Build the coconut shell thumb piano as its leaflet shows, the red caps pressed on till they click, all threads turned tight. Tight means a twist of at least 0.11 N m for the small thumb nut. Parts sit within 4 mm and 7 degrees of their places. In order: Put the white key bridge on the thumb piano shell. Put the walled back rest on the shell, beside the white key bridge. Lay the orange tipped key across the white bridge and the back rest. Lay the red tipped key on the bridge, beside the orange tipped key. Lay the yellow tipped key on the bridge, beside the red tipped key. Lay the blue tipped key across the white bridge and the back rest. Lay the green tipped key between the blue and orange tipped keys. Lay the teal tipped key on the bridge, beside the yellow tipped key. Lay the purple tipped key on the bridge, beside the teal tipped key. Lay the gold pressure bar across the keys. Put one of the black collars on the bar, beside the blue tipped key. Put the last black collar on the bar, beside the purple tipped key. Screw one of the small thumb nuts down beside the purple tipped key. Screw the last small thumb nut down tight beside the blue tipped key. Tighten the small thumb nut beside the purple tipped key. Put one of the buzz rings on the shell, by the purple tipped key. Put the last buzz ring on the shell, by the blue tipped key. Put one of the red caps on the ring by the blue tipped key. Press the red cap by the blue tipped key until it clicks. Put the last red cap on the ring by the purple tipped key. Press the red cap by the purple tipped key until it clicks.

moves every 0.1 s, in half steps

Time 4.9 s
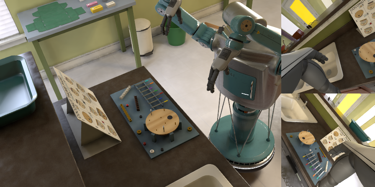C543 R516695570501600500430500429096t515488623i521606624m504606625e511697634 L551696467500600500570500571096t515512623i521394624m504394625e628689481

hold
R500496500 L502496501
R501486503e504488502 L501484503e491500496
R503472503e505474504 L503470503e486494496
R505460504499500502500e506462505 L503460503499500502500e487482500
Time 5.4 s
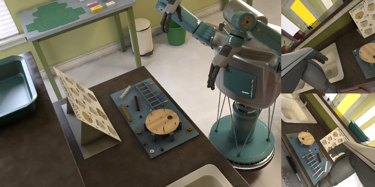C543 R516690571501600500430500429096t515488623i521606624m504606625e511695634 L551691468500600500570500571096t515512623i521394624m504394625e626688481

R504452502e507458499 L503452503e485474508
R502448501e507456494 L502446501e481470518
R500452500e506458496 L500452500e483468517
R500458500e504460500 L498458499e489468515
R500458500e504460502 L500458500e493466515
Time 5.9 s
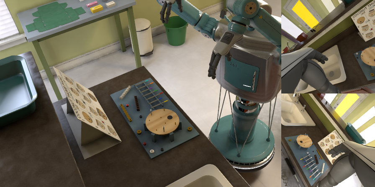C543 R517678571500600500430500429096t515488623i521606624m504606625e513683634 L552678468499600500570501571096t515512623i521394624m504394625e623680484

R500458500e505460503 L500458500e493464515
R500460500e504460502 L500460500e496464514
R500460500e504462502 L498460499e494464513
R498456499e504458500 L498456499e492462516
R498456499e504458500 L498456499e492460516
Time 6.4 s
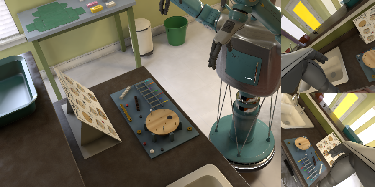C543 R517666571500600500430500429096t515488623i521606624m504606625e514672634 L551667468499600500570500571096t515512623i521394624m504394625e621670488

R498456499e504458500 L498458499e494460517
R498458499e504460500 L499460497e494462517
R499462497e504462500 L499462497e492464516
R499464497e504462502 L498464499e492466516
R499464497e503464499 L498464499e491466515
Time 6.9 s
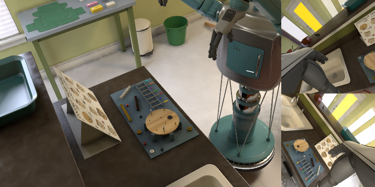C543 R516656571500600500430500429096t515488623i521606624m504606625e516662634 L551657468500600500570500571096t515512623i521394624m504394625e619660493

R498470499e499466502 L498470499e491472509
R498480499501500498500e497474505 L499482497e494482499
R499492497e498488504 L497496497501500498500e493496497
hold
R498500499
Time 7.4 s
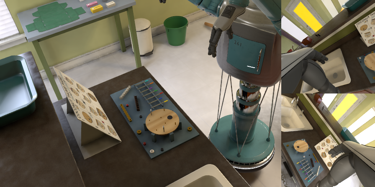C543 R516652570501600500430501429096t515488623i521606624m504606625e515656634 L551654467500600501570499571096t515512623i521394624m504394625e618657493

hold
hold
hold
B502502498
B508508494
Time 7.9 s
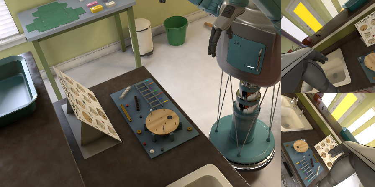C543 R516652570501600500430501429096t515488623i521606624m504606625e516657634 L550654467500600500570500571096t515512623i521394624m504394625e617657493

B515516488
B523524481
B530531476
B535536471
B539540467
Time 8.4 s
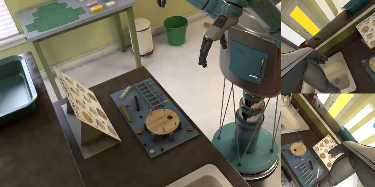C543 R515652558501600500424501435096t515488623i521606624m504606625e520657623 L540654452500600500576500565096t515512623i521394624m504394625e610657475

B543543465
B546545463
L499500497 B546546463
B545546463
B543544465
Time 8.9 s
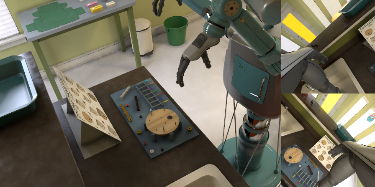C543 R511652538501600500415501447096t515488623i521606624m504606625e525657603 L521654430500600500585499553096t515512623i521394624m504394625e594656443

B540540467
B536536471
B530530475
B524524480
B516517486
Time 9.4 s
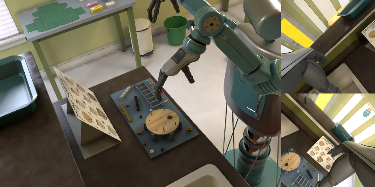C543 R506652526501600500410501455096t515488623i521606624m504606625e526657587 L505654417500600500589499545096t515512623i521394624m504394625e578656422

B509509493
hold
hold
hold
hold
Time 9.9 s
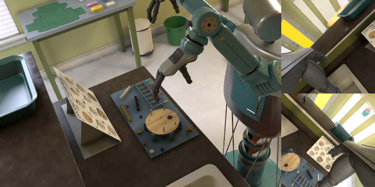C543 R506652525501600500410501456096t515488623i521606624m504606625e526657586 L504653417500600500590500544096t515512623i521394624m504394625e576656419

hold
hold
hold
R482498509500508500500t500502501i500498501m500498500 L501500498
R464496516500516500500t500507501i500493501m500492500e506496505 L502500496
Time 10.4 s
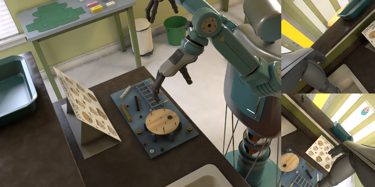C543 R503652526501600500409501459096t515489623i521604625m504605625e526657585 L504654416500600500590500544096t515512623i521394624m504394625e576657419

R442502526500526500500t500511501i500489501m500488500e512494512 L503500493
R426512536500534500500t500512500i500487500m500488500e508500512 L504500491
R417526541500538500500t500512500i500489500m500488500e498512510 L506500487
R415536540501538503500t500512500i500489500m500488500 L507500485
R414548537501538503500t500514500i500488500m500488500 L508500482
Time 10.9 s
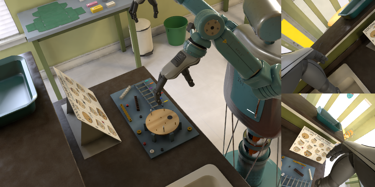C543 R483658536501600500401501490063t515508624i521585626m504586625e527658588 L506653413500600500590500544096t515512623i521394624m504394625e577657417

R416558538499536502500t500513500i500489500m500488500 L511500481e512498479
R421568536499534502500t500511500i500488500m500488500 L512500479e515496478
R426576536502534501500t500509500i500488500m500488500 L511500476e515498478
R432584532502532501500t500509500i500492500m500489500 L512500475e514500480
R436588528499528502500t500508500i500494500m500495500 L513500473e514500480
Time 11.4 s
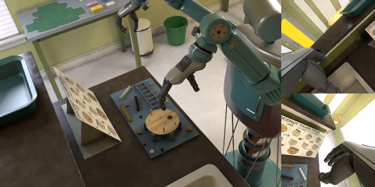C543 R463678545501600500402501520029t515524624i521569626m504568625e523667591 L509654407500600500590500544096t515512623i521394624m504394625e580657411

R444594525499524502500t500503500m500497500 L514500474
R450598523500522500500i500499500 L514500474
R455602521502520501500t500505499i500495499m500497499 L513500473
R460602519502518501500t500502500i500499500m500499500e491536509 L513500473
R466606517499516502500t500505499i500496499m500498499e495532511 L513500473
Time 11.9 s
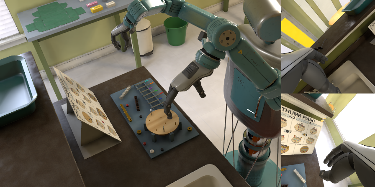C543 R451704551501600500408500538021t515529624i521564625m504565625e520678594 L512654400500600500590500544096t515512623i521394624m504394625e583658406

R470608512499514502500t500499500i500502500m500501500e493542510 L514500474
R474608512500512500500e492544507 L514500475
R477610511500510500500e495538506 L512500475
R481610509499508502500 L510500478
R484610506499506502500 L510500478
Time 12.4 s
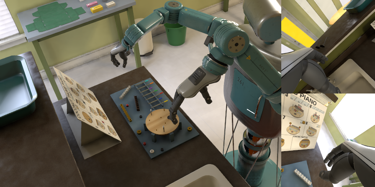C543 R445733553500600500412500547023t515528624i521566625m504566625e518688595 L515654393500600500590500544096t515512623i521394624m504394625e585658403

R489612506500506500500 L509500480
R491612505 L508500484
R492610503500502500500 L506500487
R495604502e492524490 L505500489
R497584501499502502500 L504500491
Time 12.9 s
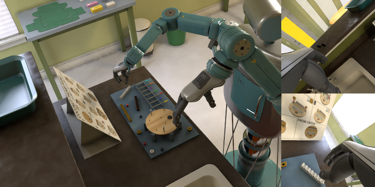C543 R443761554500600500413500550023t515528624i521566625m504566625e515697594 L517653390500600500590500544096t515512623i521394624m504394625e587659401

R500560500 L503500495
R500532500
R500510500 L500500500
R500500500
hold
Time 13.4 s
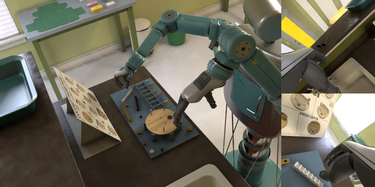C543 R443767554500600500413500550023t515528624i521566625m504566625e515699592 L517654389500600500590500544096t515512623i521394624m504394625e587659401

hold
R504510491
R509520480
R513528473501498498500
R513530471
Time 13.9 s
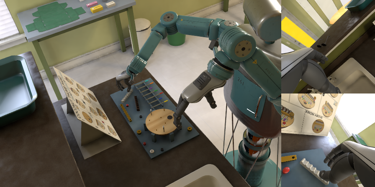C543 R445772550500600500413500549023t515528624i521566625m504566625e513700591 L517654389500600500590500544096t515512623i521394624m504394625e587659401

R509530480
R503530493
R500526500
R500520500t500502500i500498500m500498500
Rt500504500i500496500m500496500
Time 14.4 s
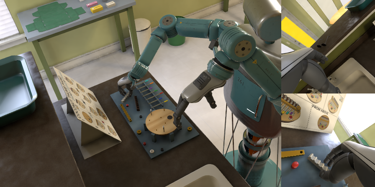C543 R446778548501600500413500549021t515529624i521565625m504565625e512703588 L517654389500600500590500544096t515512623i521394624m504394625e587659401

Ri500496500m500496500
R500500500t500503500i500496500m500496500
Rt500503500i500496500m500496500
Ri500496500m500496500
Rt500503500i500495500m500496500
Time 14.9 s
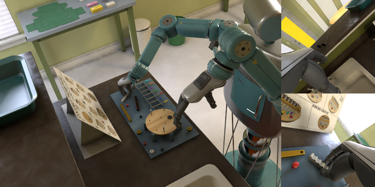C543 R446778548501600500413500549011t515533624i521559625m504559625e512703588 L517654389500600500590500544096t515512623i521394624m504394625e587659401

Rt500503500i500495500m500495500
Rt499500500i500499500m499500500
Rt500506498i500497498m500499499
Rt501512496i499494497m500498498
Rt502514495i499492497m501496498
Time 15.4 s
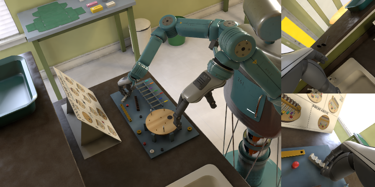C543 R446778548501600500413500549008t515535624i521557625m504558625e512703588 L517654389500600500590500544096t515512623i521394624m504394625e587659401

R500498500
R500490500i500491497m500495498
R500476500
R505452494500498500500
R511430485500494500500e506470511
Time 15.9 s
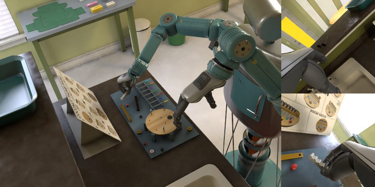C543 R446771547500600500412500548007t516535623i521557625m504557625e513701589 L517654389500600500590500544096t515512623i521394624m504394625e587659401

R524422467500486500500e508466515
R540424448500476500500e507468510
R549436432500470500500
R555448424500466500500
R560462418501464498500
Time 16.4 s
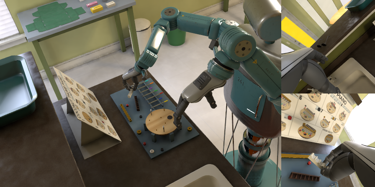C543 R458754532500600500403500526007t516535623i521557625m504557625e514694591 L517654389500600500590500544096t515512623i521394624m504394625e587659401

R562468414499462497500
R565478413499462497500e490484480
R565486413500462500500e487486472
R565492413500462500500e485488466
R565496413498462499500e484492459
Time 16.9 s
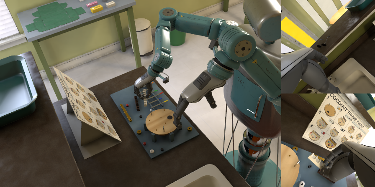C543 R475749509500600500400500491007t516535623i521557625m504557625e511691584 L517653389500600500590500544096t515512623i521394624m504394625e587659401

R565504413499462497500t500512497e483494457
R565512413501462498500e481498447
R564522415500462500500e481504445
R558530423498466499500e484514444
R541536444498474499500e489514457
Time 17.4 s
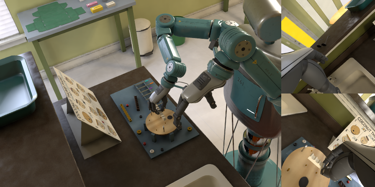C543 R491755487500600500409501460007t515535624i521557625m504557625e506691571 L517654389500600500590500544096t515512623i521394624m504394625e587659401

R524536467498484499500e493518472
R510524487
hold
hold
hold
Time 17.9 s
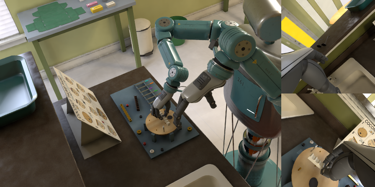C543 R493759485501600500411500455007t515535624i521557625m504557625e505694567 L517653389500600500590500544096t515512623i521394624m504394625e587659401

hold
R497502501
R497506503499502502500
R496508505498502504500
R498510504498502504500
R499512502
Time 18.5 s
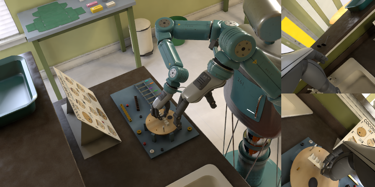C543 R492760485499600499410498456007t515535624i521557625m504557625e505695568 L517654389500600500590500544096t515512623i521394624m504394625e587659401

R500512500
R500512500
R500512500
R500510500
R500506500
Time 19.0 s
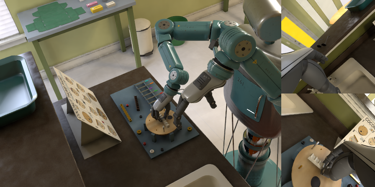C543 R492763485499600499410498457007t515535624i521557625m504557625e505697567 L517654389500600500590500544096t515512623i521394624m504394625e587659401

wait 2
Rt501509497i499494498m501497499
Rt500503499i500498499m500499499
Rt500499500i500501500m500501500
Rt500499500i500501500m500501500
Rt500498500i500502500m500502500
Rt500498500i500502500m500503500
Rt500496500i500504500m500504500
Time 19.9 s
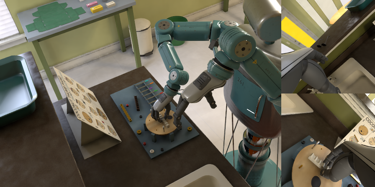C543 R492764485499600499410498457013t515532624i521560625m504561625e505697567 L517654389500600500590500544096t515512623i521394624m504394625e587659401

Rt500497500i500504500m500504500
hold
hold
R500496500
R500488500i500501500
